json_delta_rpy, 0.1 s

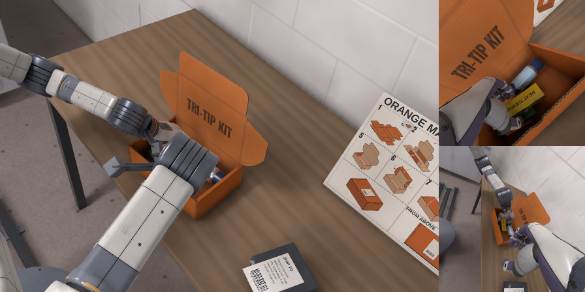R 378 -327 1130, 0 0 -100, 50 87 0, 37, tips 15 21 124, 21 73 125, 4 73 125, -13 74 122, -28 76 109. L 517 -71 883, 0 0 -100, -100 -1 0, 51, tips 15 -14 124, 21 -80 126, 4 -80 125, -13 -80 122, -27 -82 109. Base. Camera 124 -769 1798, 42 54 -73, 83 -56 7

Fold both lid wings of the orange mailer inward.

{"left": {"position": {"x": 1.0, "y": 0.1, "z": 13.0}}}
